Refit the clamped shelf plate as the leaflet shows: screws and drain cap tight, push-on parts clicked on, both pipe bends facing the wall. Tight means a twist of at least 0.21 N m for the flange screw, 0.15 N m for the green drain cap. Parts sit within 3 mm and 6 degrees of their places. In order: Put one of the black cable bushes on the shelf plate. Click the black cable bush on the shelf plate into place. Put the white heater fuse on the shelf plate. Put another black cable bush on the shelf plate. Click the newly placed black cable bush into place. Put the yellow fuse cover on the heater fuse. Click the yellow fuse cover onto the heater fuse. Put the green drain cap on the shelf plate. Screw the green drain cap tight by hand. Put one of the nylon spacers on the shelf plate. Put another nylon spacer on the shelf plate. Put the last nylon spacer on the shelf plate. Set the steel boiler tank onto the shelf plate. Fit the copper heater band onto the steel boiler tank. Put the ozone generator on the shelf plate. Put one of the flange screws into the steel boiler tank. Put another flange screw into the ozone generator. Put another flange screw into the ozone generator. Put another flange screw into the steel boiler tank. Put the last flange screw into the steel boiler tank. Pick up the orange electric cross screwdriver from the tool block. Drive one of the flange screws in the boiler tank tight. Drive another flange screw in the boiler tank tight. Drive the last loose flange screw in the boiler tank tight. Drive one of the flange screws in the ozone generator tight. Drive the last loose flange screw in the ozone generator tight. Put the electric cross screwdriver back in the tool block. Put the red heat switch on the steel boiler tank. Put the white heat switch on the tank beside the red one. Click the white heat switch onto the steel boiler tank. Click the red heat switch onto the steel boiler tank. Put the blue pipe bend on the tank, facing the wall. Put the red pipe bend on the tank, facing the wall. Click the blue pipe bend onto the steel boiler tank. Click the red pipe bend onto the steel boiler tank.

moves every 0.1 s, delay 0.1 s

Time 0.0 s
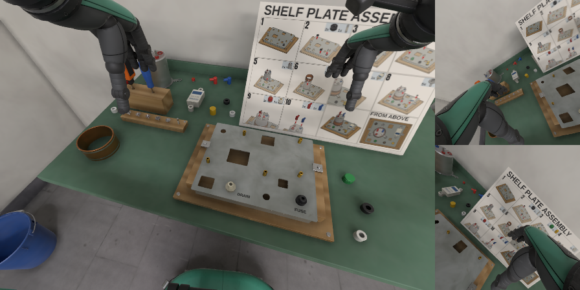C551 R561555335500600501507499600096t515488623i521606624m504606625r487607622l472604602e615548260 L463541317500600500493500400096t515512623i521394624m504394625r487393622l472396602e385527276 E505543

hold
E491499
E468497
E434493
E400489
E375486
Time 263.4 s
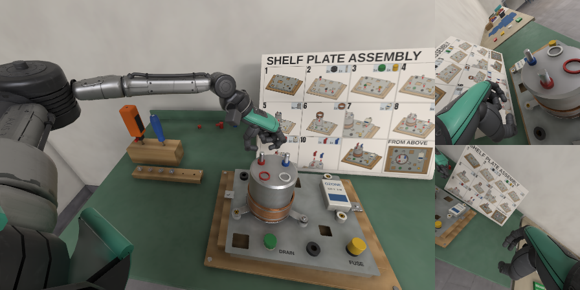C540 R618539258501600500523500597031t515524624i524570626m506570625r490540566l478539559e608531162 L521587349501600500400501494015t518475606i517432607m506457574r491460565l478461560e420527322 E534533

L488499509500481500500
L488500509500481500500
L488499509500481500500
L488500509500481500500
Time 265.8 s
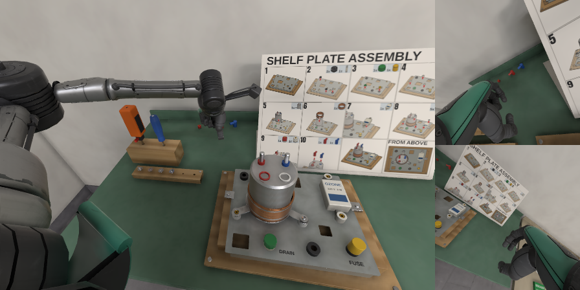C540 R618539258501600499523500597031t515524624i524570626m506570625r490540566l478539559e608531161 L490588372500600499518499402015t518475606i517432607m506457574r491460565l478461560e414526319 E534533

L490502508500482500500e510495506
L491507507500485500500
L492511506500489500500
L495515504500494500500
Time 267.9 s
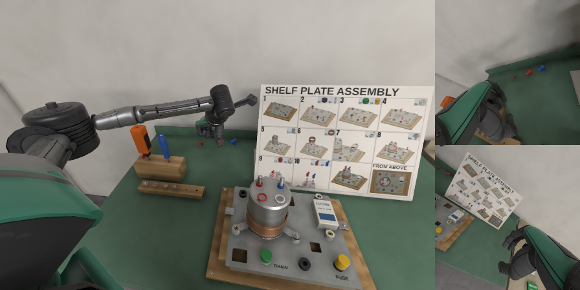C537 R622539263501600500524500597031t515524624i524570626m506570625r490540566l478539559e612536169 L489594382500600500544500410015t518475606i517432607m506457574r491460565l478461560e422545325 E534533

Re500496501 L500499500e502510496
hold
R500501501 L500501501500499500500
hold
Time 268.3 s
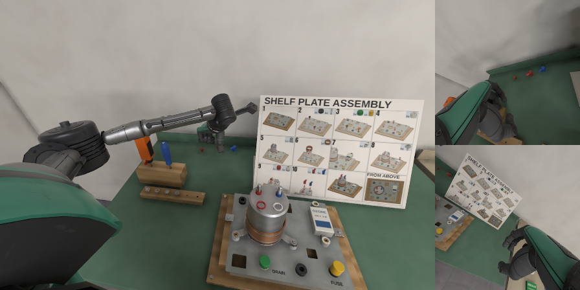C536 R623542265501600499524501597031t515524624i524570626m506570625r490540566l478539559e613538170 L490598383500600499544499410015t518475606i517432607m506457574r491460565l478461560e424553325 E534533

hold
B500498504
B502493515
B504486531
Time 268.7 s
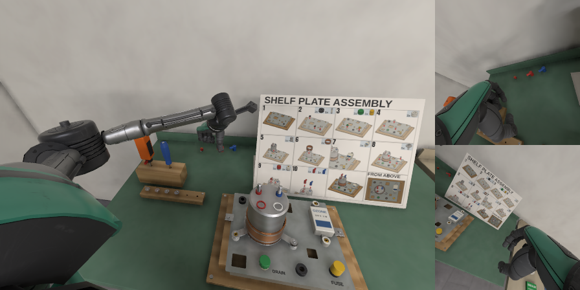C536 R623542265501600499524500597031t515524624i524570626m506570625r490540566l478539559e613538170 L490598383500600499545499411015t518475606i517432607m506457574r491460565l478461560e424553325 E534533

B506479546
B508473559
B510469567
B511468571
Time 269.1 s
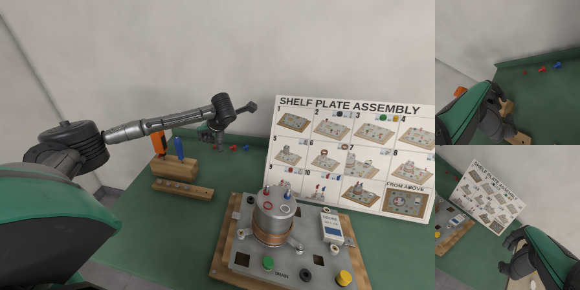C536 R623542265501600499524500597031t515524624i524570626m506570625r490540566l478539559e613538170 L490598383500600499545499411015t518475606i517432607m506457574r491460565l478461560e425553325 E534533

B510469571
B510471566
B508474557
B506480545
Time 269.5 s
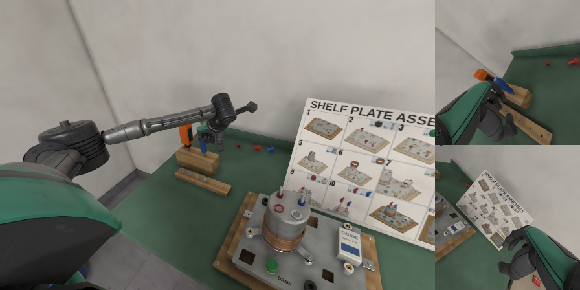C536 R623542265501600499524500597031t515524624i524570626m506570625r490540566l478539559e612538171 L490598383500600500545500411015t518475606i517432607m506457574r491460565l478461560e424553325 E534533

B504487531
B502494514
hold
hold
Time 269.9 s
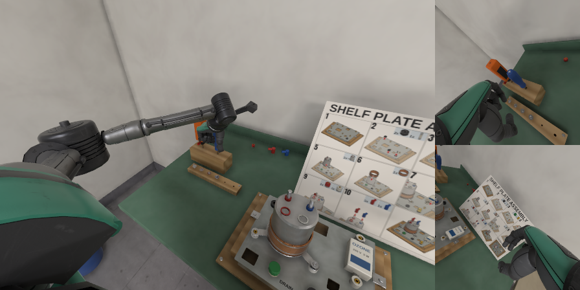C536 R623542265501600499524501597031t515524624i524570626m506570625r490540566l478539559e612538171 L490598383500600500545500411015t518475606i517432607m506457574r491460565l478461560e424553325 E534533

hold
hold
hold
hold
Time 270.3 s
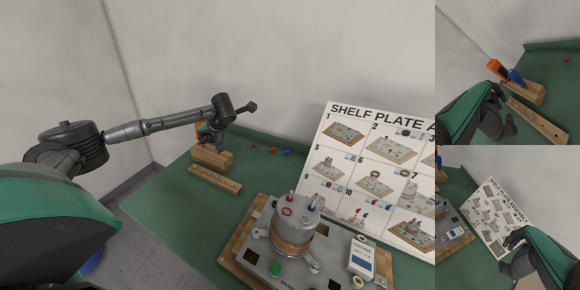C536 R623542265501600499524500597031t515524624i524570626m506570625r490540566l478539559e613538171 L490598383500600500545499411015t518475606i517432607m506457574r491460565l478461560e424553325 E534533

hold
hold
E493504
E470516
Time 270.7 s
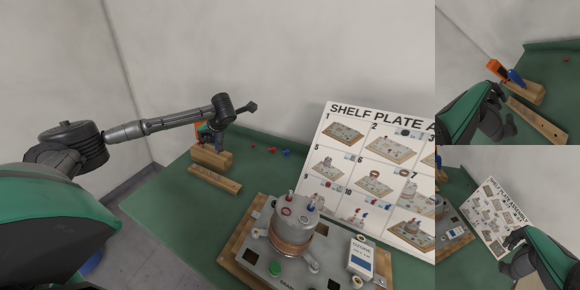C536 R623542265501600499524500597031t515524624i524570626m506570625r490540566l478539559e613538170 L490598383500600500545499411015t518475606i517432607m506457574r491460565l478461560e424553325 E534533

E440533
E415548
E408553
E424544
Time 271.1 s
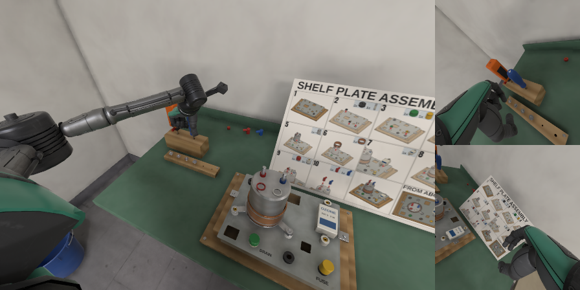C543 R613540289501600500505500600031t515524624i524570626m506570625r490540566l478539559e622536195 L460595380500600500561500421015t518475606i517432607m506457574r491460565l478461560e407550310 E523539

hold
hold
hold
hold
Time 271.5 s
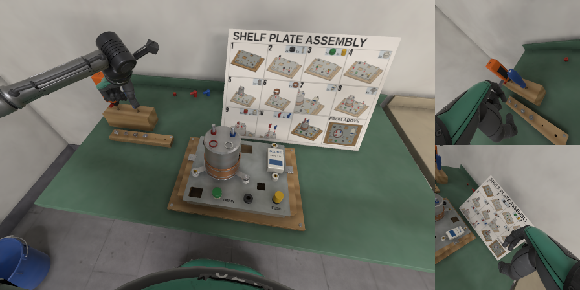C552 R594537318501600500479500598031t515524624i524570626m506570625r490540566l478539559e626533229 L423592367500600500579499439015t518475606i517432607m506457574r491460565l478461560e389547285 E509548

hold
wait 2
L500510500
L500521500
L499532499
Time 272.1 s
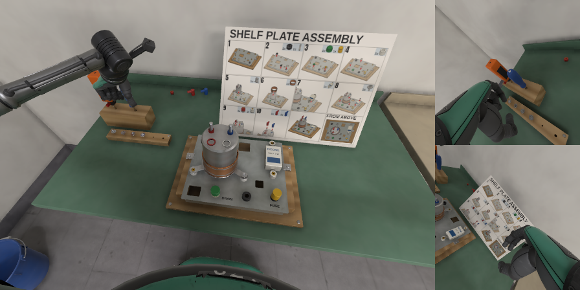C552 R594536319501600500478500598031t515524624i524570626m506570625r490540566l478539559e626533230 L422594367500600500580500440015t518475606i517432607m506457574r491460565l478461560e389548285 E508548

L499538500
L500544500
L500545499
L500541499
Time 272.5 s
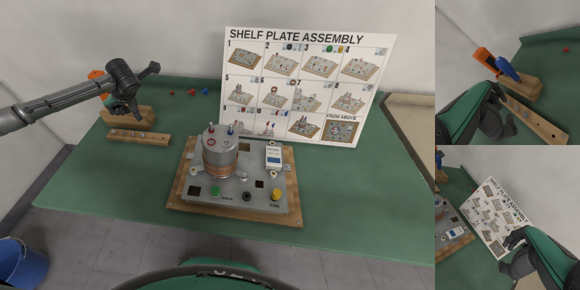C552 R594536319501600500478500598031t515524624i524570626m506570625r490540566l478539559e626533230 L422609367500600499580499440015t518475606i517432607m506457574r491460565l478461560e391553284 E508548

L500534500e505508501
L500525500
L499515500
L500508499500501500500
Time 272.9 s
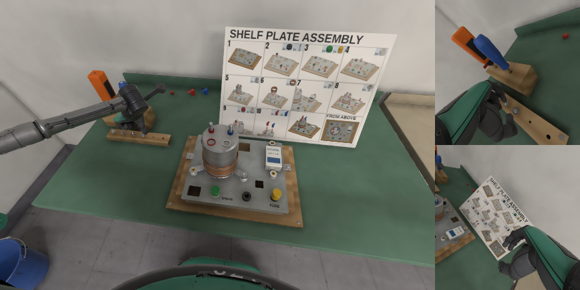C552 R594536319501600500478500598031t515524624i524570626m506570625r490540566l478539559e626533230 L422624367500600500580500440015t518475606i517432607m506457574r491460565l478461560e393557284 E508548

hold
hold
hold
L500506500500500501500
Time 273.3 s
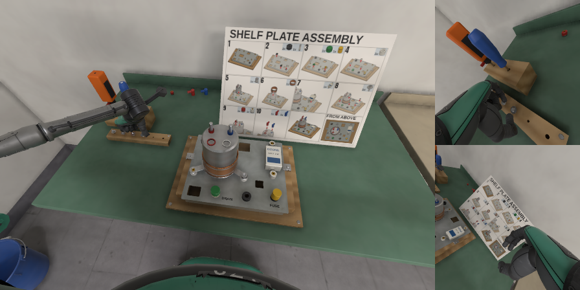C552 R594537319501600500478500598031t515524624i524570626m506570625r490540566l478539559e626533230 L422626367500600500579500439015t518475606i517432607m506457574r491460565l478461560e393558284 E508548

L500513500
L500515500
L500512500
L500507500
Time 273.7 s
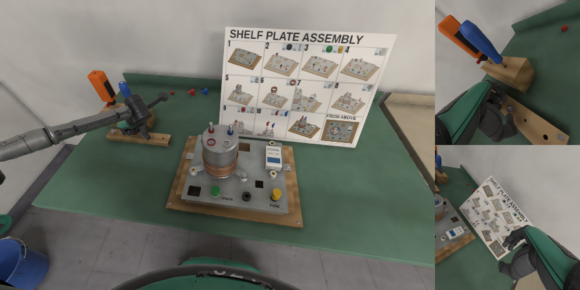C552 R594537319501600500478500598031t515524624i524570626m506570625r490540566l478539559e626533230 L421631367499600499579500439015t518475606i517432607m506457574r491460565l478461560e394560284 E508548

hold
hold
Lt500498500i500502500
Lt500495500i500505500
hold
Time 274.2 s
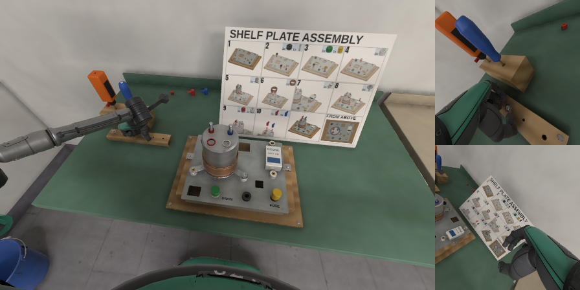C552 R594537319501600500478500598031t515524624i524570626m506570625r490540566l478539559e626533230 L421633367499600500579500439014t518474606i517433607m506457574r491460565l478461560e395560285 E508548

Li501505500
Li501505500
Lt500499500i501505500
Lt500498500i500505500
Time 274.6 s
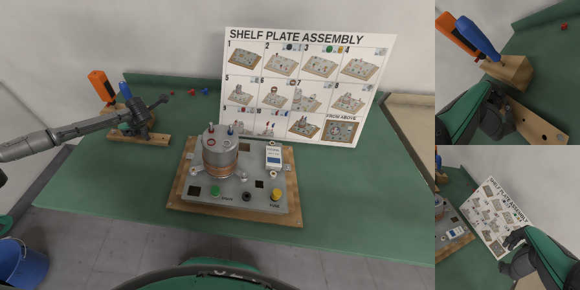C552 R594537319501600500478500598031t515524624i524570626m506570625r490540566l478539559e626533230 L421633367499600500579500439006t518469606i518439608m506457574r491460565l478461560e395560285 E508548

Lt500497500i499500500
Lt500501500i500501500
Lt500498499i500503498m500500499l501500499
Li501504498m500500497r499500498l501500497
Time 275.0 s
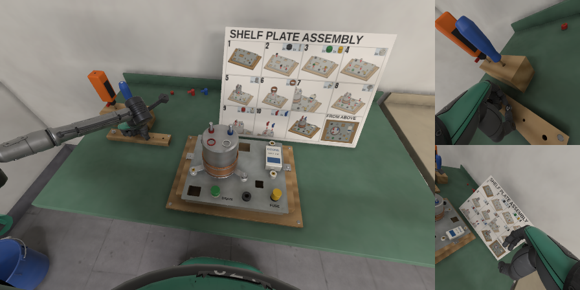C552 R594537319501600500478500598031t515524624i524570626m506570625r490540566l478539559e626533230 L421632367499600500580500439005t517469606i518440608m507457574r491460565l478461560e395560285 E508548

Lt501496499i501504498r500500497
Lt500496498i501505498m500500497r500500497l500500497
Lm500500497r500500497
Lt500497498m500500497r500499498l500500498
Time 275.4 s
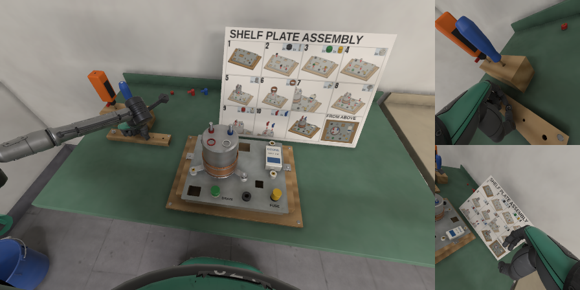C552 R594537319501600500478500598031t515524624i524570626m506570625r490540566l478539559e626533230 L421632367499600500579500439004t518468607i518441608m507457570r490460562l479461556e395560285 E508548

L500499500
L500494500t500496498m500500498r500499498l500499498
L500487500
L502484501m500499498r499499498l500499498
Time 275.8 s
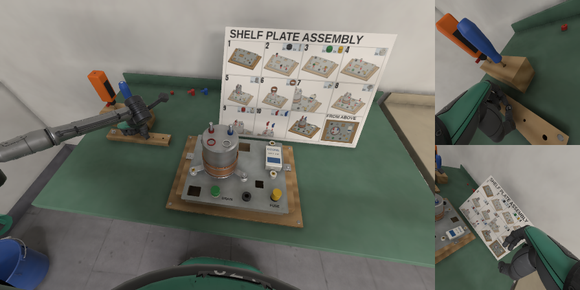C552 R594537319501600500478500598031t515524624i524570626m506570625r490540566l478539559e626533230 L421631367499600500580500439004t518468607i518441608m507457567r490459560l479460554e394560284 E508548

L505486501500502500500
L511488502500507500500
L516489504500511500500t500496497m500500499r500499499
L522489506500515500500
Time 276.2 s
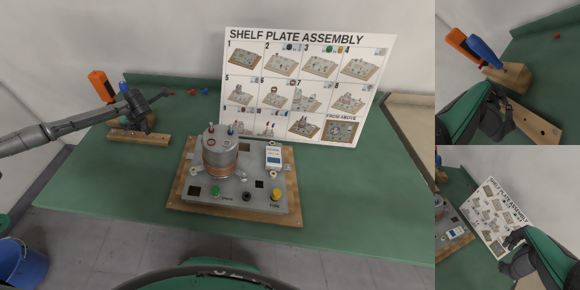C552 R594536319501600500478500598031t515524624i524570626m506570625r490540566l478539559e626533230 L425625367499600500575500434004t518468607i518441608m507456566r490459558l478459553e394558285 E508548

L527489506500518500500
L529488506500519500500
L529487506500519500500e503494506
L529488507500519500500
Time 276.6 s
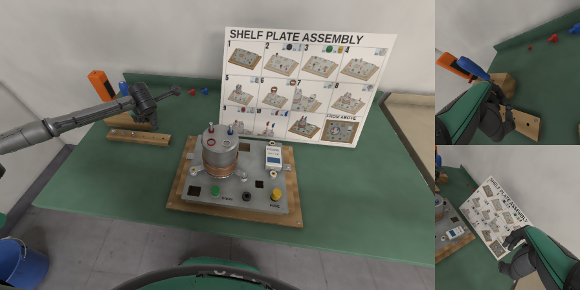C552 R594537319501600500478500598031t515524624i524570626m506570625r490540566l478539559e626533230 L436620370499600500556500417004t518468607i518441608m507456565r490458558l478459553e395558286 E508548

L529488507500519500500
L530489505500519499500
L530489503500520499500
L530491501500520500500
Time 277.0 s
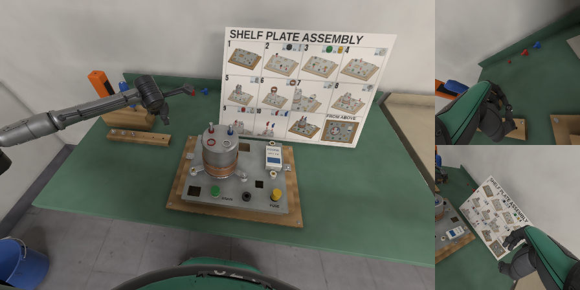C552 R594537319501600500478500598031t515524624i524570626m506570625r490540566l478539559e626533230 L448616373499600500531500405004t518468607i518441608m507456565r490458558l478459553e397556289 E508548

L530492500500519500500
L530494499500519499500
L530496497500519499500
L530497494500519500500
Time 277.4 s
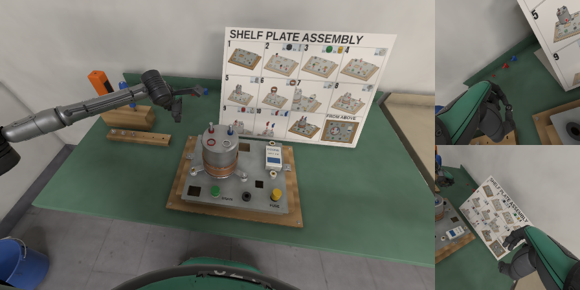C552 R594537319501600500478500598031t515524624i524570626m506570625r490540566l478539559e626533230 L461613373499600500502500400004t518468607i518441608m507456565r490458558l478459553e399556291 E508548

L531498493500519500500e506498506
L531499492500519499500e507498507
L530500492500519499500e508499506
L531500491500519500500
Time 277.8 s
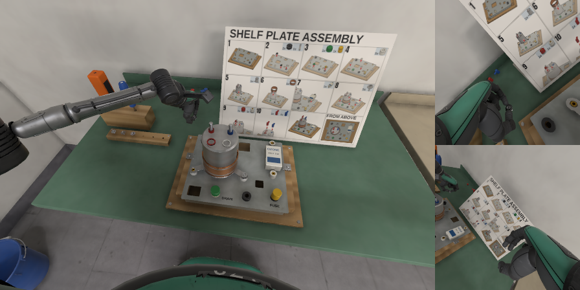C552 R594536319501600500478500598031t515524624i524570626m506570625r490540566l478539559e626533230 L474612370499600500475500403004t518468607i518441608m507456565r490458558l478459553e402555294 E508548

L531499491500519500500
L531500491500519500500
L531500492500519499500
L531500491500519499500
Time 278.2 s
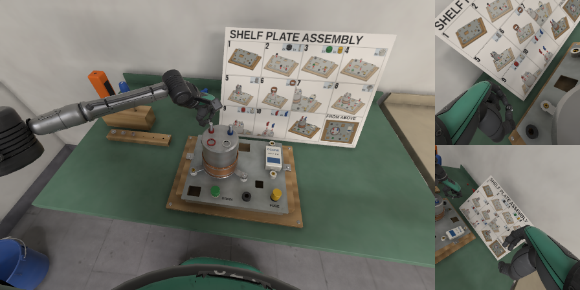C552 R594537319501600500478500598031t515524624i524570626m506570625r490540566l478539559e626533230 L488613367499600500448499414004t518468607i518441608m507456565r490458558l478459553e407556297 E508548

L531499491500519500500
L531499491500519500500
L531500491500519500500
L531500491500519500500
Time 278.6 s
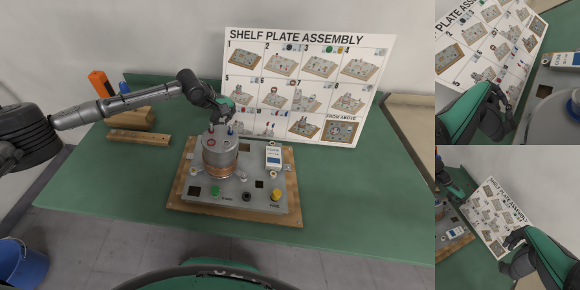C552 R594537319501600500478500598031t515524624i524570626m506570625r490540566l478539559e626533230 L501613364499600500427499432004t518468607i518441608m507456565r490458558l478459553e413557300 E508548

L531499491500519499500
L531499491500519499500
L531500492500519500500e526499509
L531500491500519500500
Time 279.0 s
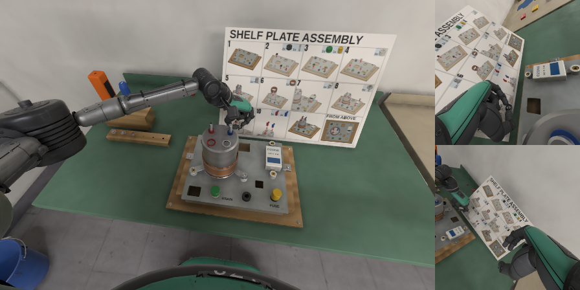C552 R594537319501600500478500598031t515524624i524570626m506570625r490540566l478539559e626533230 L515613360500600500411500455004t518468607i518441608m507456565r490458558l478459553e423558303 E508548

L531499491500519500500
L531499491500519500500
L531499491500519500500
L531500491500519500500
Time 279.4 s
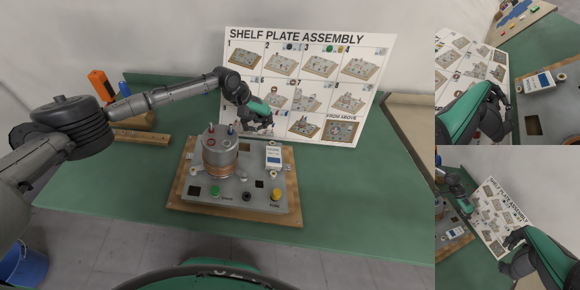C552 R594536319501600500478500598031t515524624i524570626m506570625r490540566l478539559e626533230 L528612357499600500402499482004t518468607i518441608m507456565r490458558l478459553e435557306 E508548

L531500491500519499500
L528501493500517499500
L522504494501514500500
L513509496501508500500
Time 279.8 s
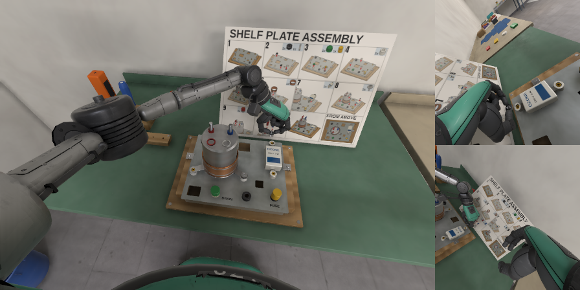C552 R594536319501600500478500598031t515524624i524570626m506570625r490540566l478539559e626533230 L540613354500600499400500508004t518468607i518441608m507456565r490458558l478459553e451558306 E508548

L504512499
L499509500
L499504500
hold
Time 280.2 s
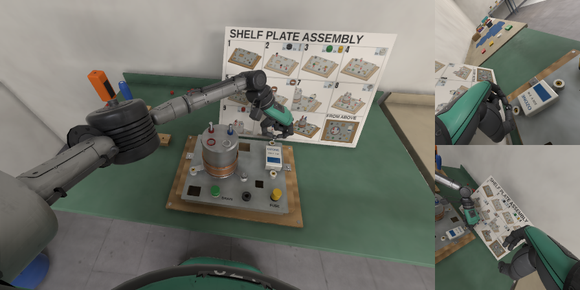C552 R593536319501600500478500598031t515524624i524570626m506570625r490540566l478539559e626533230 L543617353500600500401500513004t518468607i518441608m507456565r490458558l478459553e457559305 E508548

hold
hold
L500502498501500507500
L501504496502500515500
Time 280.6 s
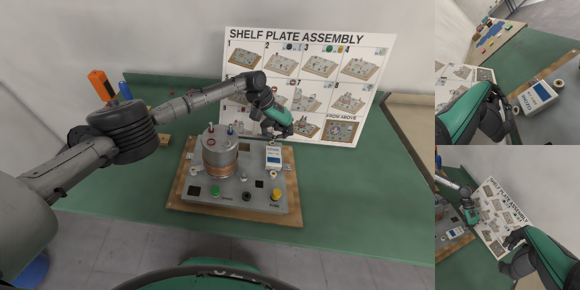C552 R594536319501600500478500598031t515524624i524570626m506570625r490540566l478539559e626533230 L542617353499600500401499512004t518468607i518441608m507456565r490458558l478459553e457559305 E508548

L503505497503501518500e530480499
L503504499503500517500e533479496
L501502501502500511500e523487496
L500501500
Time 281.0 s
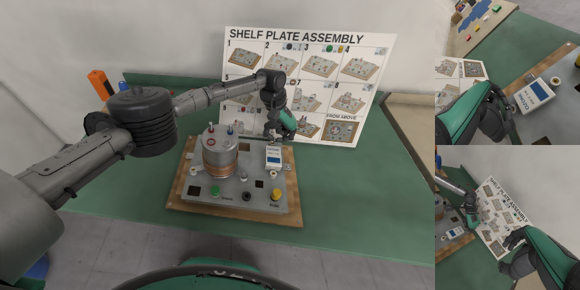C552 R593536319501600500478500598031t515524624i524570626m506570625r490540566l478539559e626533230 L542619352475597503404475512004t518468607i518441608m507456565r490458558l478459553e468552304 E508548

L499502500
hold
L500501500
L501501499
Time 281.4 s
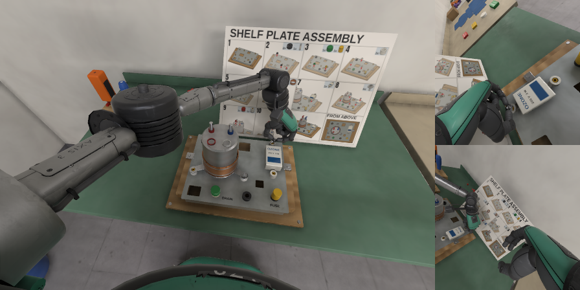C552 R594536319501600500478500598031t515524624i524570626m506570625r490540566l478539559e626533230 L542620352474597503404474513004t518468607i518441608m507456565r490458558l478459553e471551304 E508548

L502500499
L502500500
L502500500
L501500500500500499500
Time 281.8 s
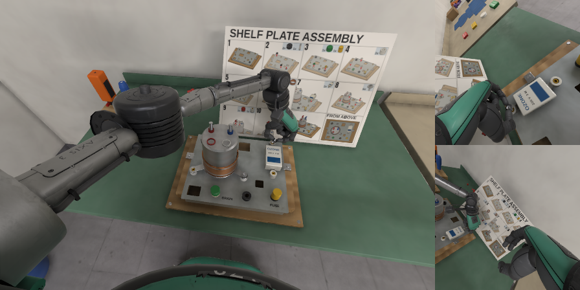C552 R594536319501600500478500598031t515524624i524570626m506570625r490540566l478539559e626533231 L543620352474597503404474513004t518467606i518440608m507456565r490458558l478459553e471551303 E508548

L500500500499500494500t499497498i501504498m500500501
L498500500498500489500
L496500501498500486500r500500501l501500501
L495500501498500486500
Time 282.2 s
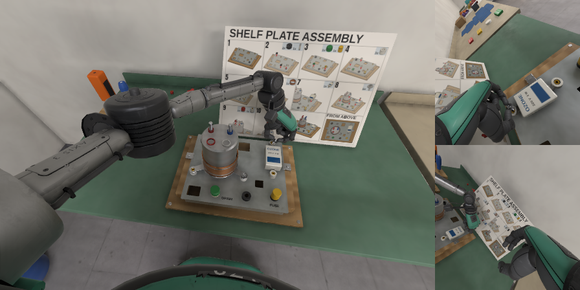C552 R593536319501600500478500598031t515524624i524570626m506570625r490540566l478539559e626533230 L543620352484599502402484513002t517466605i519441608m507456566r490458558l478459553e466553305 E508548

L495500500498500488500t500498499i500505498m500500501
L497500500499500492500
L498501500499499496500
Lm500500499r500500499
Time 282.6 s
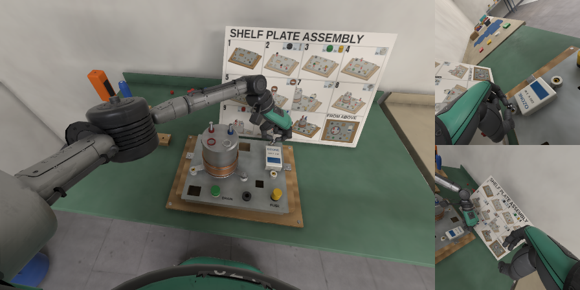C552 R594536319501600500478500598031t515524624i524570626m506570625r490540566l478539559e626533230 L542620352499600500401499513001t517465605i518442608m507456567r490458559l479459553e457558305 E508548

Ll500500499
L500501500
hold
Lt500499500l500500501
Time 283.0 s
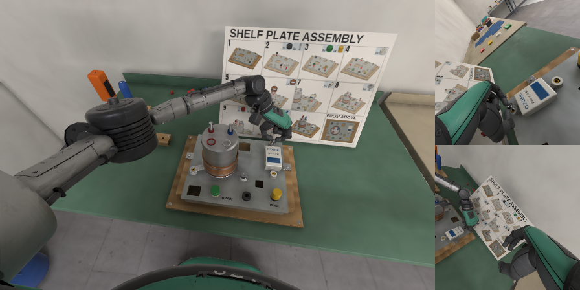C552 R594536319501600500478500598031t515524624i524570626m506570625r490540566l478539559e626533230 L542620352500600500401500512001t517465605i518442608m507456566r490458558l479459553e457558305 E508548

L500498500501501500500m500500501r500500501
L500496499
L500494500t500498499
L500493500
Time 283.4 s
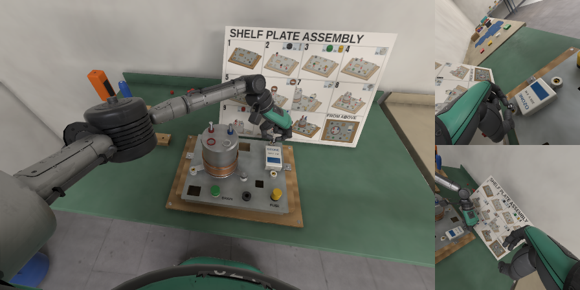C552 R594536319501600500478500598031t515524624i524570626m506570625r490540566l478539559e626533230 L542619352500600501401500513001t517466606i518443608m507456566r490458559l478459554e456558306 E508548

L500493500t500499500i500503499
L500495500
L500497500t500499499
hold
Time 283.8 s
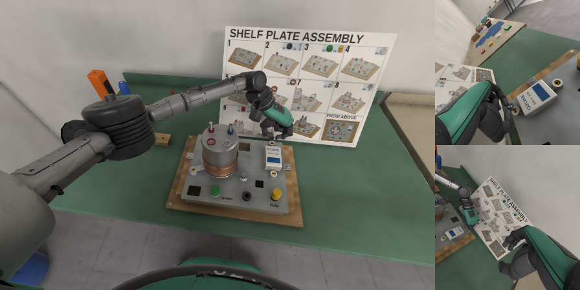C552 R594536319501600500478500598031t515524624i524570626m506570625r490540566l478539559e626533230 L542617352500600501401500513001t517466606i518443608m507456566r490458559l478459554e456557306 E508548

hold
hold
R498511503500499499500
R496523507500499498500
